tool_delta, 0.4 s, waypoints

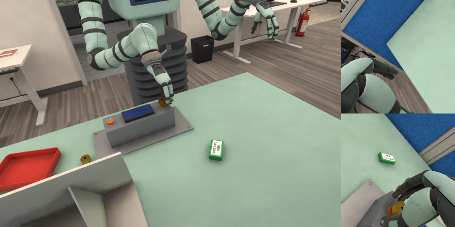R -46 341 540, 0 100 0, 40 0 -92, 34, tips 13 16 105, 18 62 105, 3 64 106. L 341 240 798, 0 100 0, -40 0 92, 81, tips 13 10 103, 18 -89 104, 3 -90 105. Base. Camera 1293, -5 60 80, 100 9 0

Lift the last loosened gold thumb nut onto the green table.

R486506498500500500499t500500500i500499500m500499500 L502501499500500500500 B500500500
